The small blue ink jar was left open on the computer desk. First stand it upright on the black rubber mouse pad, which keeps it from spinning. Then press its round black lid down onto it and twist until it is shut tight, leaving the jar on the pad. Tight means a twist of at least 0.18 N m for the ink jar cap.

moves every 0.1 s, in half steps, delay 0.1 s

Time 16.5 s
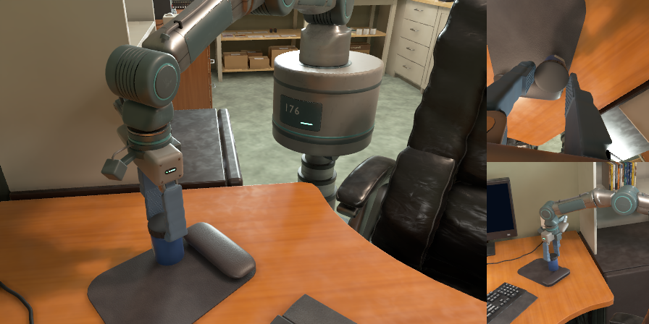C529 R465602381495600507436491577054e515514456

hold
hold
hold
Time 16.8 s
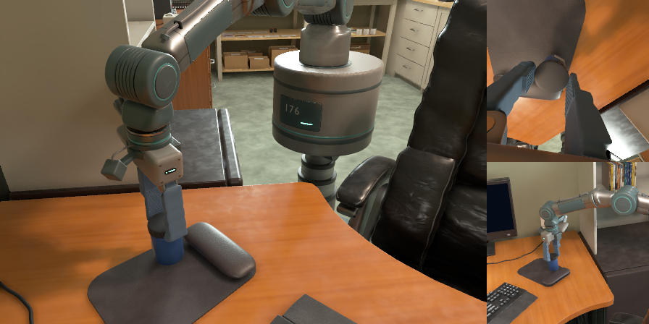C529 R465602381495600508436491577054e515514456

R506504502500508500500
R507510505500518500500
R510510508502536501500
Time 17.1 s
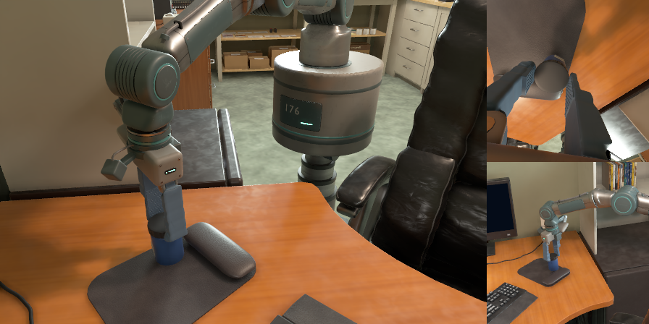C529 R466602382495600507439491579054e515514456

R514512509502556501500
R520512509502578501500
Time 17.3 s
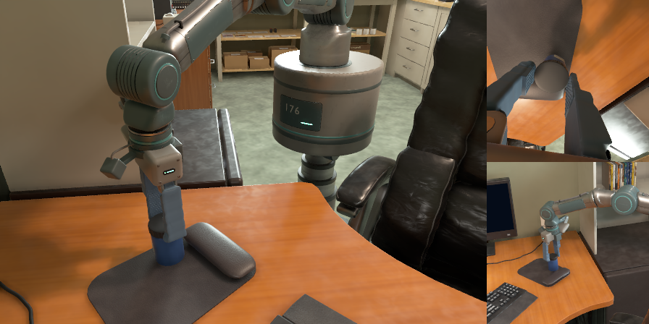C529 R467602382496600508450491586054e515514456

R524512509502590501500
R521512506502576501500
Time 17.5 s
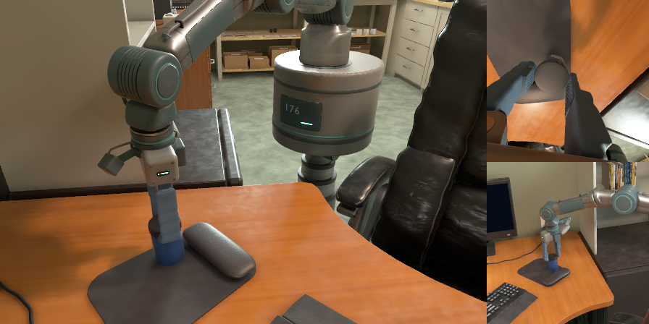C529 R469602383498600508476492597054e515513456

R515510505503552499500
R511510504503538499500
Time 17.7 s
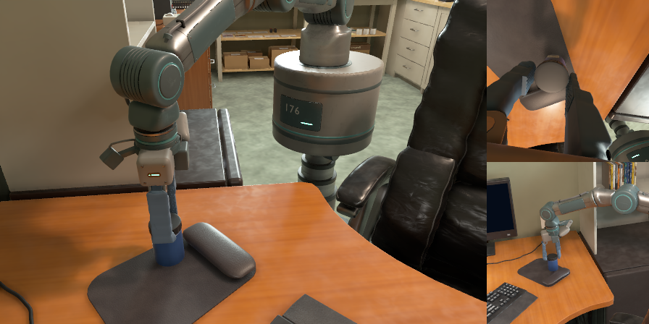C529 R470602383500600508500492600054e516512456

R509510505503534499500
R511510504503534499500
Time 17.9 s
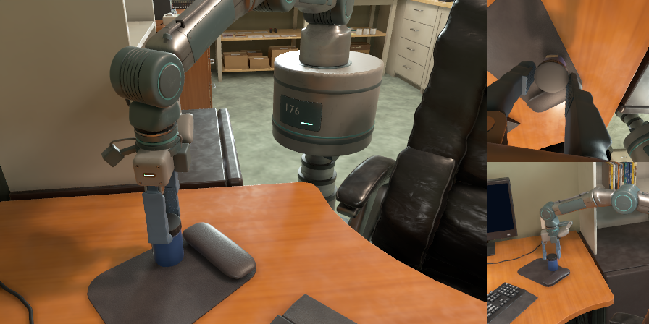C529 R471602382501600508512492599054e515512456

R513510505503540499500
R519510501503562499500
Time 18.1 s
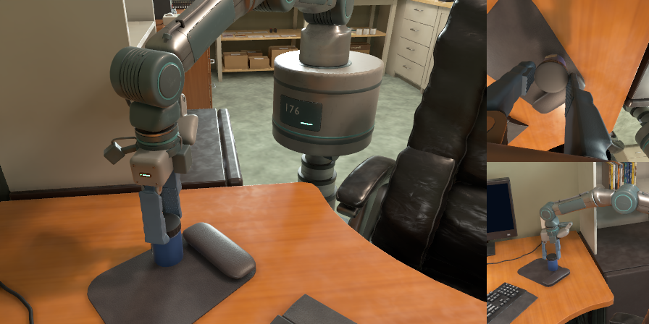C529 R472602382502600508523492597054e516512456

R523510496503584499500
R525510490503598499500
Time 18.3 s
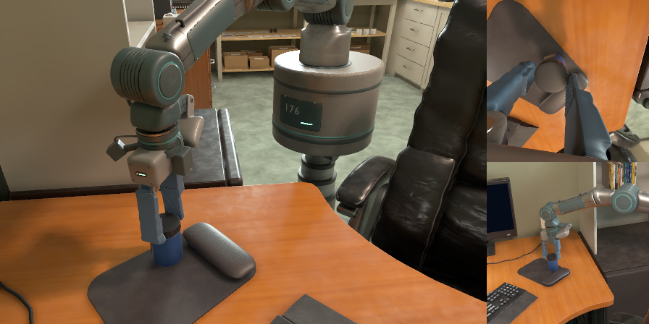C529 R473602382504600507545492589054e516512456

R524512485501602498500
R521512482501602498500
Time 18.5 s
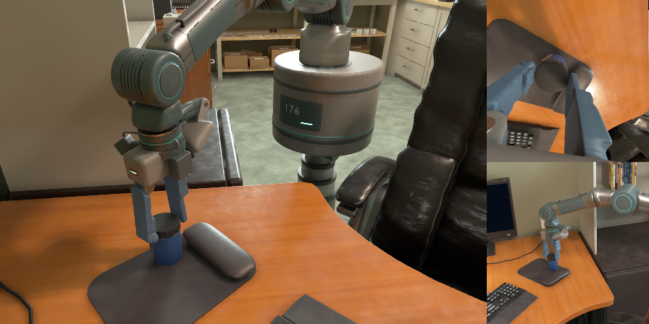C529 R475602381506600506572491569054e516513455

R516512480499602497500
R512510479499602496500
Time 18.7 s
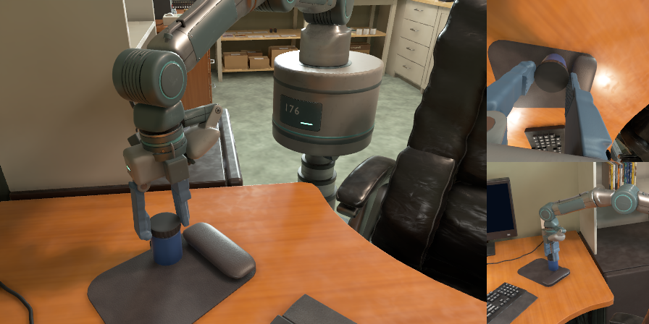C529 R476602379508600504591492540054e516513455

R508510477499602497500
R502510477499602497500
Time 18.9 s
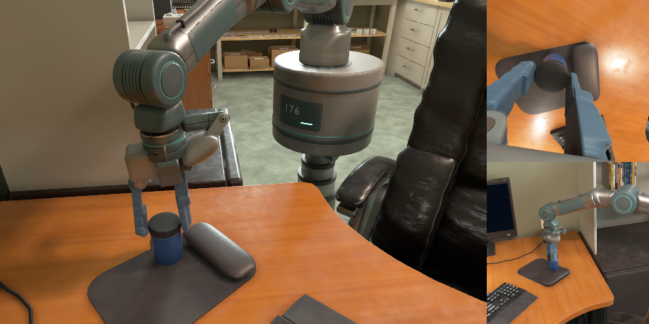C529 R477602376509600500599491506054e516514455

R496510475499602497500
R491510478499602497500
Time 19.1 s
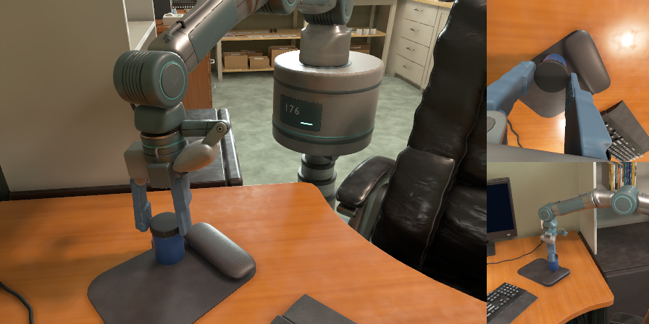C529 R477603374508600497595491471054e516515455

R488510481498602499500
R485510484498602499500
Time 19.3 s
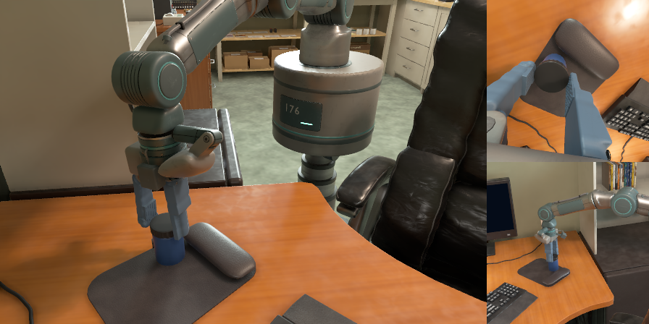C529 R476603372507600495580491441054e516516455

R483510488498602499500
R480510491498602499500
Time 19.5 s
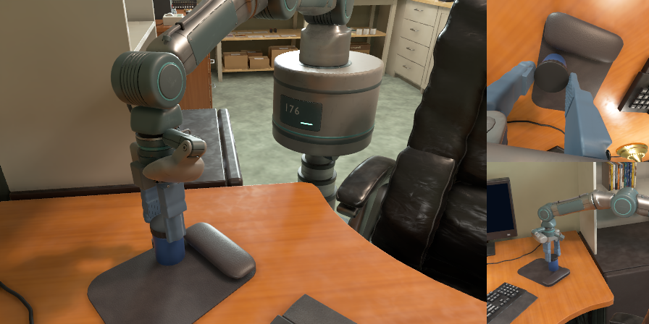C529 R474603370505600493555491417054e516517455

R479510492498602499500
R478510496498602499500
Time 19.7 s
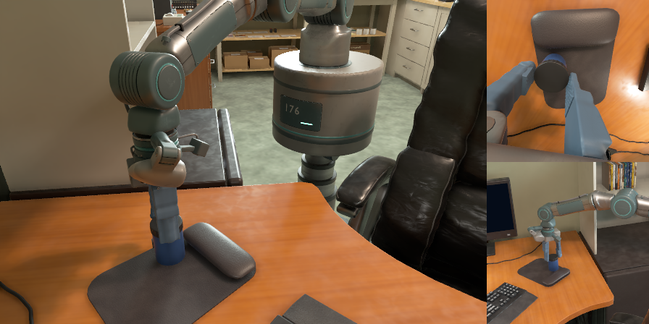C529 R471603369502600492523492403054e516518455

R480510501497596501500
R486510503497564501500
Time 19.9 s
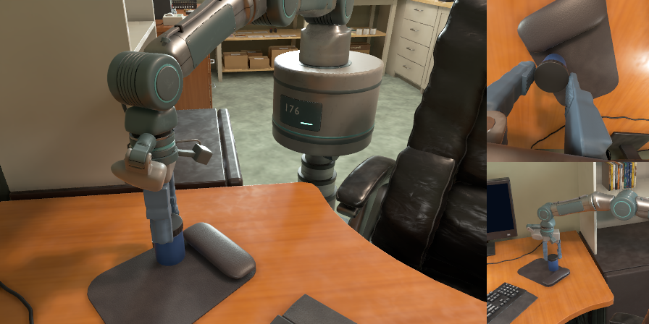C529 R469603369499600492489492401054e515519455

R495508502497528501500
hold
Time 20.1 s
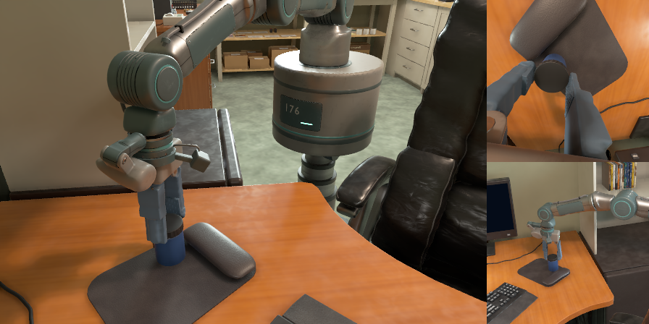C529 R468603370497600492470492405054e515518455

R501510498
hold
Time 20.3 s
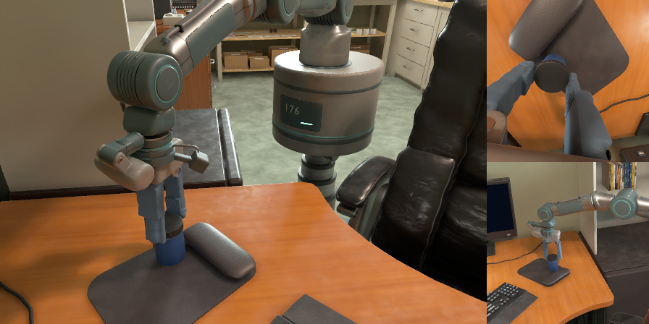C529 R468603370497600492469491405054e515518455

hold
hold
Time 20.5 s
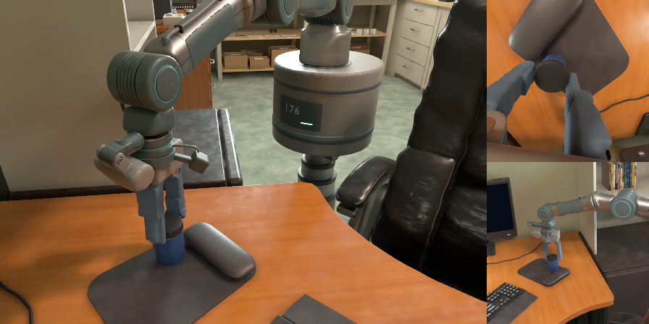C529 R468603370497600492469492405054e515519455

R500510500497508501500
R497514501497518501500
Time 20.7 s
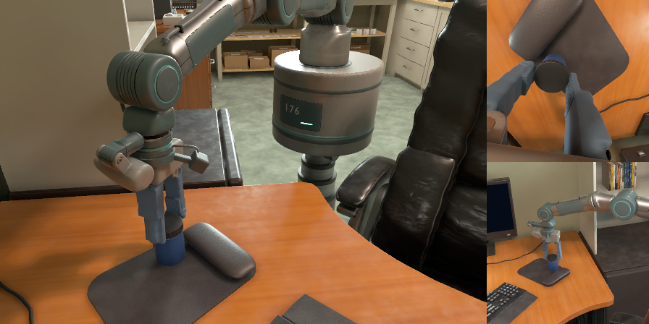C529 R468603370497600492469491405054e515519455

R495516502497528501500
R494518504497532501500
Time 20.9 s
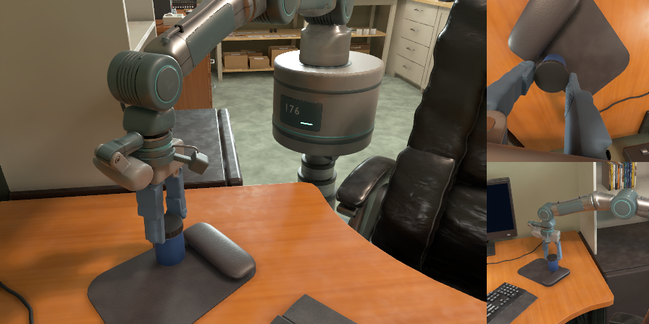C529 R467603370496600492462491408054e515518455

R494518504497532501500
R494520504499532502500
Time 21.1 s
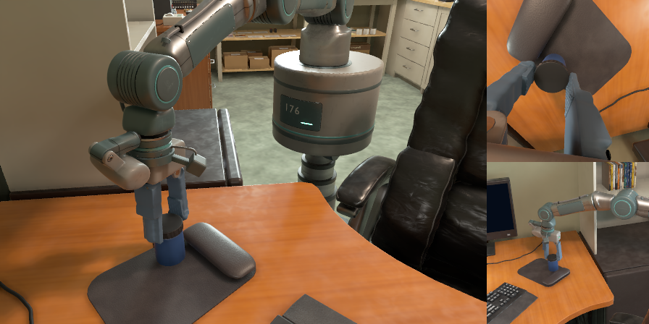C529 R467603370495600492452491413054e515518455

R494520504499534502500
R494520504499534502500
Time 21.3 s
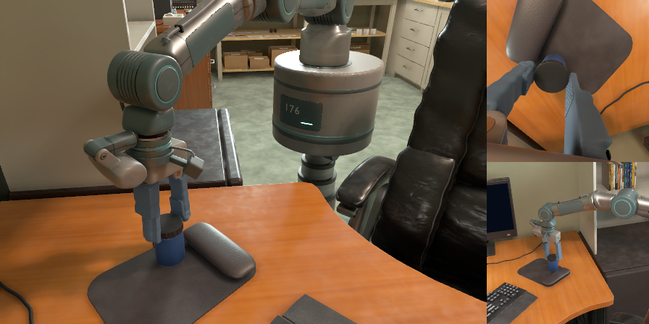C529 R466603371494600493443491418054e515518455

R494520504499532502500
R495518507499532502500
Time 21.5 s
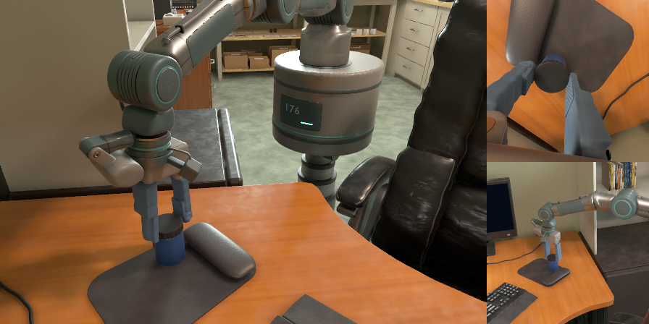C529 R465603371494600493434491426054e515519455

R495518507499532502500
R495518507499534502500
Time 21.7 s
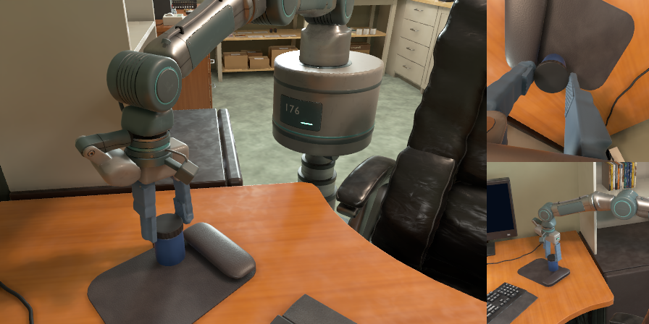C529 R465603371493600494428491431054e515519455

R495518507499534502500
R495518507499532502500
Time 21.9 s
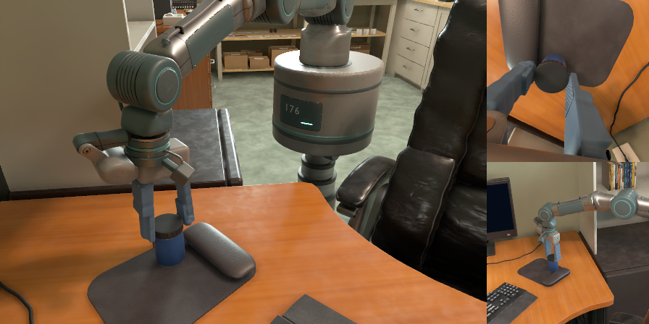C529 R465603372493600495421491439054e515518455

R495520507499532502500
R495520507499532502500
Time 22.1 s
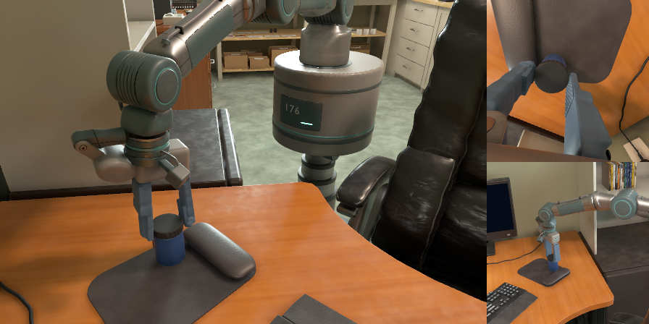C529 R464603373492600496413491451054e515518455

R495518507499526504500
R497518503501514504500
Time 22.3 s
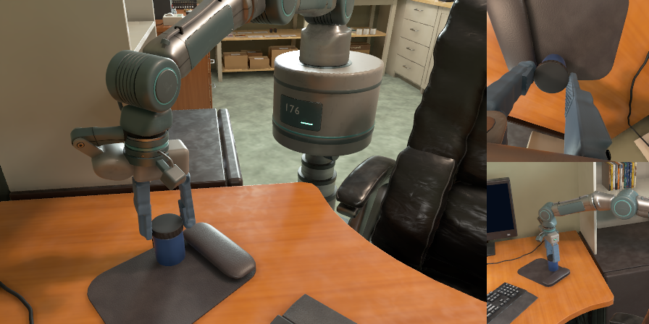C529 R464604374492600497409492461054e515518455

hold
hold
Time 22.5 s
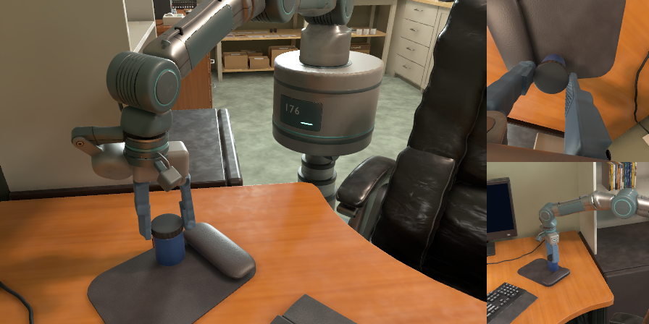C529 R464604374492600497407491464054e515518455

hold
R500500500499500502500
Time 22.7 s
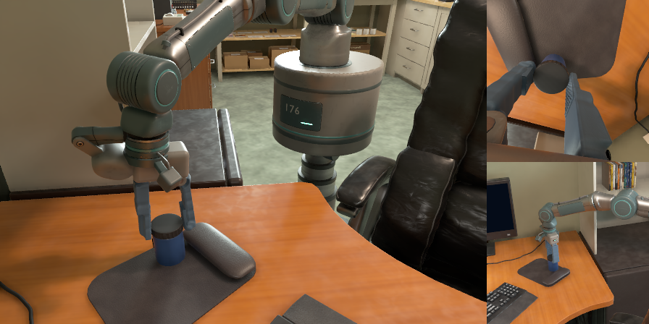C529 R464604374492600497407491464054e515518455

hold
R500500500499502504500
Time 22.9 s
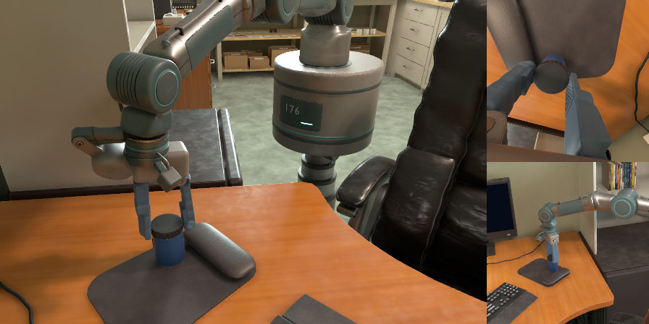C529 R463604374491600497407491464054e515517455

hold
R500502500499500502500
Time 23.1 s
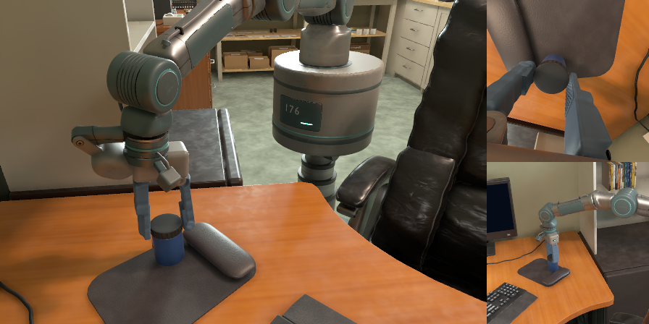C529 R463604374491600497407490464054e515516455

hold
hold
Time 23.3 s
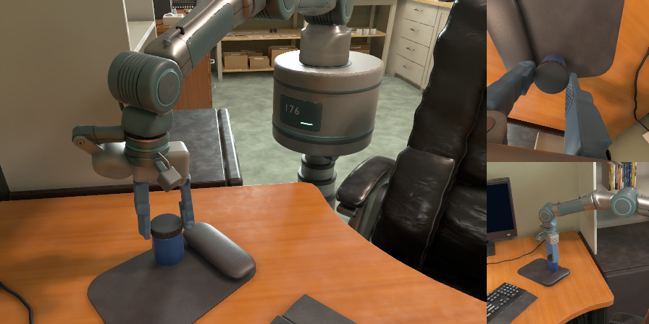C529 R463604374491600497407491464054e515517455

hold
R502506501
R502510501
R502514501
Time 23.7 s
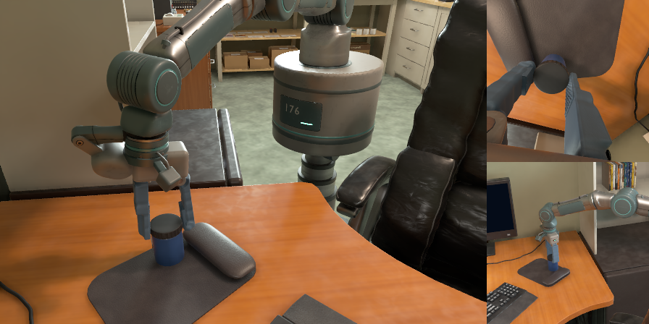C529 R463604374491600497407491464054e515517455

R502516501
hold
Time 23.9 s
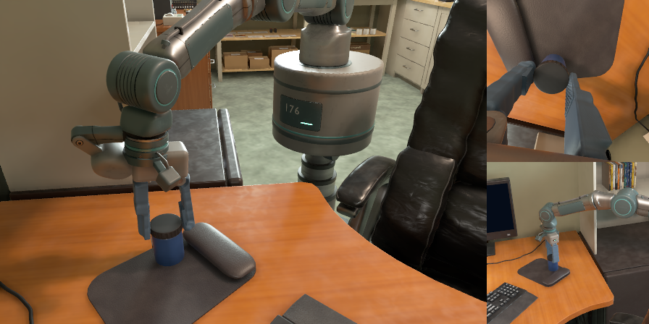C529 R463604374492600497407491464054e515517455

R502516501501500504500
hold
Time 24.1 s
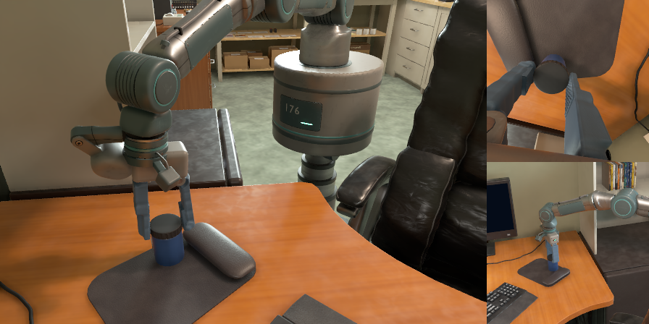C529 R463604374491600497407491465054e515517455

hold
R501516503501504503500
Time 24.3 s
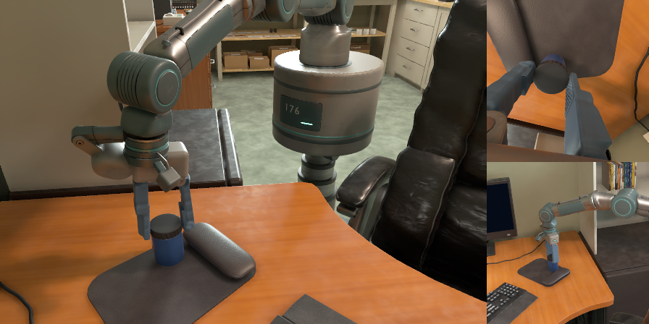C529 R463604374491600497407490465054e515517455

R501518503502508501500
R501518504502514501500
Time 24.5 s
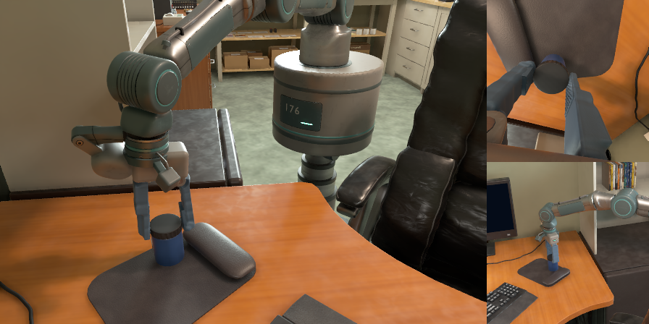C529 R463604374491600497406491467054e515518455

R500518506499520502500
R500516506499522502500
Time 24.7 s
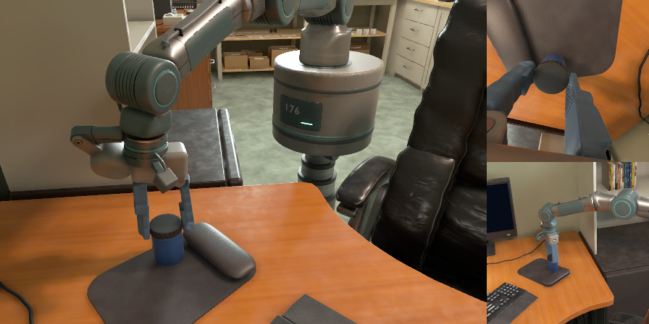C529 R463604374491600498404491473054e515518455

R502516507501524503500
R502516507501524503500
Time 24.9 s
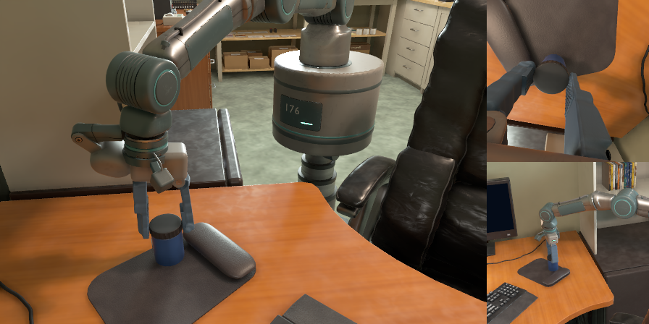C529 R463604375491600498402491480054e515518455

R502516507501524503500
R502516507501524503500
